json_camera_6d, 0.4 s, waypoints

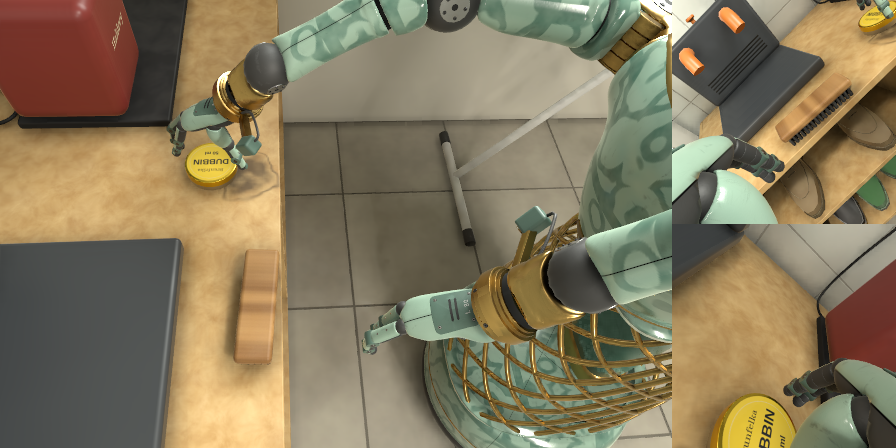R -184 -99 734, -5 54 84, -96 -25 10, 81, tips 13 -10 103, 18 89 104, 3 90 105. L 87 118 535, -3 48 88, 100 -6 7, 81, tips 13 10 103, 18 -89 104, 3 -90 105. Camera 614, 6 -53 -85
{"right": {"position": [-0.184, -0.099, 0.734], "rotation": [-0.260, 0.808, -0.529, -0.964, -0.247, 0.098], "gripper": 0.081, "thumb": [0.013, -0.010, 0.103], "index": [0.018, 0.089, 0.104], "middle": [0.003, 0.090, 0.105]}, "left": {"position": [0.087, 0.118, 0.535], "rotation": [-0.085, -0.874, 0.479, 0.996, -0.057, 0.071], "gripper": 0.081, "thumb": [0.013, 0.010, 0.103], "index": [0.018, -0.089, 0.104], "middle": [0.003, -0.090, 0.105]}}

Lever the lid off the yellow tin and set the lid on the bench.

{"right": {"position": [-0.185, -0.092, 0.744], "rotation": [-0.260, 0.808, -0.528, -0.964, -0.247, 0.097], "gripper": 0.071, "thumb": [0.013, 0.002, 0.104], "index": [0.018, 0.077, 0.105], "middle": [0.003, 0.078, 0.105]}, "left": {"position": [0.069, 0.114, 0.535], "rotation": [-0.138, -0.956, 0.260, 0.990, -0.142, 0.003], "gripper": 0.081, "thumb": [0.013, 0.010, 0.103], "index": [0.018, -0.089, 0.104], "middle": [0.003, -0.090, 0.105]}}
